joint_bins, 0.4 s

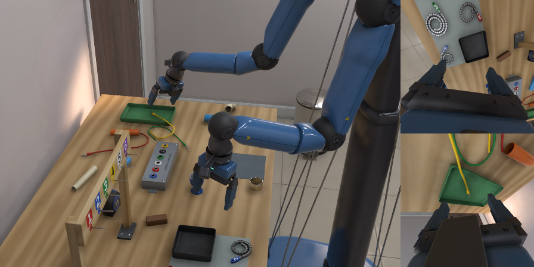R joints 28 14 72 -8 -61 -134, 534 -489 88, 31 -30 -90, 92 35 20, 93. L joints 6 8 103 1 -106 -143, 494 258 197, 10 0 -100, 68 -73 7, 94. Torso joints 830. Base. Camera 752 1333 1109, -17 -82 -54, -98 20 1

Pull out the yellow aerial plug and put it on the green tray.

126 108 182 129 95 126 255 128 128 128 128 128 128 255 128 128 128 128
